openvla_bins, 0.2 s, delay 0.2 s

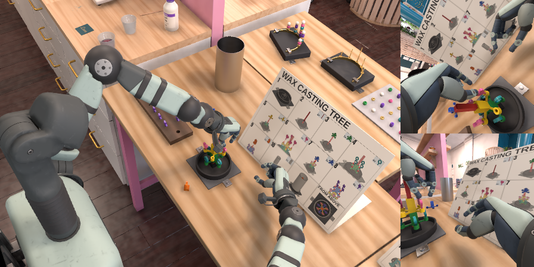R 183 117 1242, -59 -14 79, 53 -81 25, 16, tips 13 19 104, 13 59 105, 6 37 62, -9 34 55. L 84 26 1251, -4 60 80, -84 41 -35, 6, tips 12 -26 105, 13 -53 106, 6 -37 62, -8 -34 55. Base. Camera 1093, 1 -65 -76

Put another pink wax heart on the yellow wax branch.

128 128 128 128 128 128 50 128 128 128 128 128 128 128 128 128 128 128 128 128 128 128 127 128 128 20 128 128 128 128 128 128 128 128 128 128 128 128 128 128 128
